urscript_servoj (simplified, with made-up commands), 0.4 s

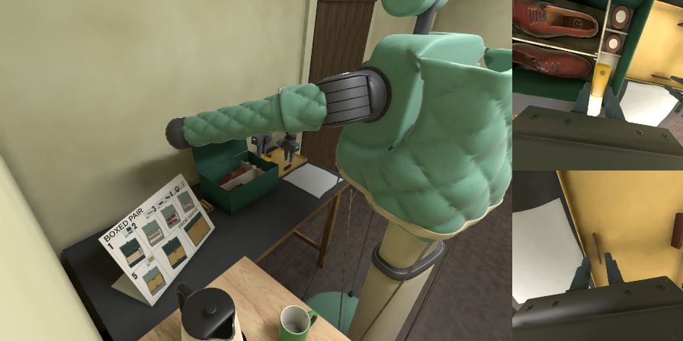R joints 82 29 -124 93 79 -53 -36, 734 -121 869, 0 0 -100, 96 27 0, 26. L joints 66 42 -90 111 67 -82 85, 665 121 1002, -1 0 -100, 24 -97 0, 24. Torso joints 929. Base. Camera -415 814 1707, 72 -44 -53, -51 -86 1
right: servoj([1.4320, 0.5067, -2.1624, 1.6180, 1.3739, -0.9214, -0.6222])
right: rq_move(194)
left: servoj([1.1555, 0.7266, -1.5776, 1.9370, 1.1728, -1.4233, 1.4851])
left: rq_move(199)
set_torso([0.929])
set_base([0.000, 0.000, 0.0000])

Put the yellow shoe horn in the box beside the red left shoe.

right: servoj([1.4326, 0.5073, -2.1626, 1.6197, 1.3728, -0.9213, -0.6208])
left: servoj([1.0999, 0.6628, -1.5974, 1.8589, 1.1086, -1.3773, 1.5080])
left: rq_move(231)
set_base([0.000, 0.000, 0.0001])
